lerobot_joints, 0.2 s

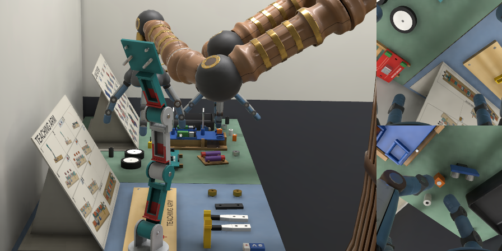R joints -33 63 112 121 -56 -87 -7, 439 -474 57, 0 0 -100, 5 -100 0, 28, tips 0 -24 179, 145 0 158, 0 23 179, -146 0 158. L joints 19 58 -76 94 55 -104 69, 667 -28 172, 5 2 -100, -100 -5 -5, 195, tips 0 110 179, 110 0 179, 0 -110 179, -110 0 179. Torso joints 474. Base. Camera 506 1751 652, 2 -96 -27, -100 -2 2
{"right_j1.pos": -32.9, "right_j2.pos": 63.3, "right_j3.pos": 111.8, "right_j4.pos": 121.0, "right_j5.pos": -56.1, "right_j6.pos": -86.8, "right_j7.pos": -7.4, "right_grip.pos": 14, "right_thumb_x.pos": 0.0, "right_thumb_y.pos": -23.8, "right_thumb_z.pos": 179.0, "right_index_x.pos": 145.1, "right_index_y.pos": 0.2, "right_index_z.pos": 158.5, "right_middle_x.pos": 0.1, "right_middle_y.pos": 23.5, "right_middle_z.pos": 178.9, "right_ring_x.pos": -145.7, "right_ring_y.pos": 0.0, "right_ring_z.pos": 157.7, "left_j1.pos": 18.7, "left_j2.pos": 58.5, "left_j3.pos": -75.8, "left_j4.pos": 94.3, "left_j5.pos": 55.1, "left_j6.pos": -104.2, "left_j7.pos": 69.3, "left_grip.pos": 100, "left_thumb_x.pos": 0.0, "left_thumb_y.pos": 109.8, "left_thumb_z.pos": 178.8, "left_index_x.pos": 109.8, "left_index_y.pos": 0.0, "left_index_z.pos": 178.8, "left_middle_x.pos": 0.0, "left_middle_y.pos": -109.8, "left_middle_z.pos": 178.8, "left_ring_x.pos": -109.8, "left_ring_y.pos": 0.0, "left_ring_z.pos": 178.8, "t1.pos": 474.0, "forward.pos": 0.0, "left.pos": 0.0, "turn_left.pos": 0.0}

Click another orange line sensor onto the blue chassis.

{"right_j1.pos": -33.1, "right_j2.pos": 62.2, "right_j3.pos": 113.3, "right_j4.pos": 119.4, "right_j5.pos": -54.3, "right_j6.pos": -85.3, "right_j7.pos": -6.7, "right_grip.pos": 14, "right_thumb_x.pos": 0.0, "right_thumb_y.pos": -23.9, "right_thumb_z.pos": 179.0, "right_index_x.pos": 146.0, "right_index_y.pos": 0.2, "right_index_z.pos": 158.0, "right_middle_x.pos": 0.2, "right_middle_y.pos": 23.3, "right_middle_z.pos": 179.2, "right_ring_x.pos": -146.0, "right_ring_y.pos": 0.0, "right_ring_z.pos": 157.7, "left_j1.pos": 18.8, "left_j2.pos": 58.5, "left_j3.pos": -75.8, "left_j4.pos": 94.3, "left_j5.pos": 55.1, "left_j6.pos": -104.2, "left_j7.pos": 69.3, "left_grip.pos": 100, "left_thumb_x.pos": 0.0, "left_thumb_y.pos": 109.8, "left_thumb_z.pos": 178.8, "left_index_x.pos": 109.9, "left_index_y.pos": 0.0, "left_index_z.pos": 178.8, "left_middle_x.pos": 0.0, "left_middle_y.pos": -109.9, "left_middle_z.pos": 178.8, "left_ring_x.pos": -109.8, "left_ring_y.pos": 0.0, "left_ring_z.pos": 178.8, "t1.pos": 474.0, "forward.pos": 0.0, "left.pos": 0.2, "turn_left.pos": 0.0}
